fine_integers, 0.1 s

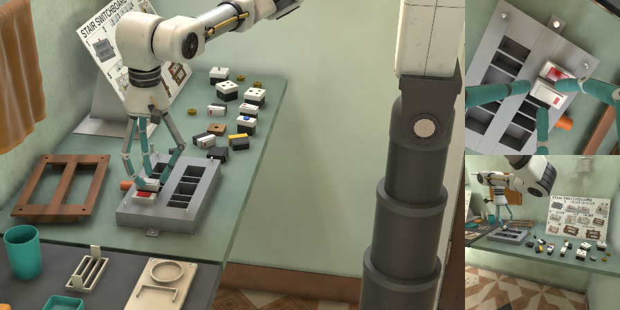R 497 -38 78, 1 0 -100, 100 2 1, 33, tips 0 -22 199, 20 12 199, -20 12 199. Base. Camera 88 1057 779, 19 -85 -49, -98 -21 -1
49676,-3777,7768,21971,22371,110,3331,0,-2221,19868,2035,1198,19947,-2020,1170,19905,0,0,0

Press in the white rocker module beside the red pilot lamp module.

51363,-3825,8236,21988,22373,22,3469,0,-2324,19909,2138,1201,19946,-2028,1167,19900,5,3,0
